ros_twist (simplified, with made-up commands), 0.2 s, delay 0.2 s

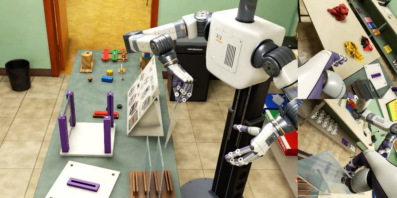R 418 80 412, 28 22 -94, -65 76 -1, 0, tips 15 39 124, 23 51 125, 6 51 125, -10 42 56, -22 42 51. L 428 382 422, 36 -79 -49, -72 -57 39, 96, tips 15 12 123, 21 -106 124, 4 -106 125, -13 -107 122, -28 -104 102. Base. Camera 1145 944 1134, -47 -70 -54, -85 53 5

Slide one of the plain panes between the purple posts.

right_twist: {linear: {x: 0.129, y: -0.185, z: 0.045}, angular: {x: 0.08, y: -0.17, z: -0.58}}
right_gripper: {position: 0.000}
right_thumb: {thumb_x: 0.000, thumb_y: 0.000, thumb_z: 0.000}
right_index: {index_x: 0.000, index_y: 0.000, index_z: 0.000}
right_middle: {middle_x: 0.000, middle_y: 0.000, middle_z: 0.000}
right_ring: {ring_x: 0.000, ring_y: 0.000, ring_z: 0.000}
right_little: {little_x: 0.000, little_y: 0.000, little_z: 0.000}
left_twist: {linear: {x: 0.000, y: 0.000, z: 0.000}, angular: {x: 0.00, y: 0.00, z: 0.00}}
left_gripper: {position: 0.096}
left_thumb: {thumb_x: 0.000, thumb_y: 0.000, thumb_z: 0.000}
left_index: {index_x: 0.000, index_y: 0.000, index_z: 0.000}
left_middle: {middle_x: 0.000, middle_y: 0.000, middle_z: 0.000}
left_ring: {ring_x: 0.000, ring_y: 0.000, ring_z: 0.000}
left_little: {little_x: 0.000, little_y: 0.000, little_z: 0.000}
cmd_vel: {linear: {x: 0.000, y: 0.000}, angular: {z: 0.00}}
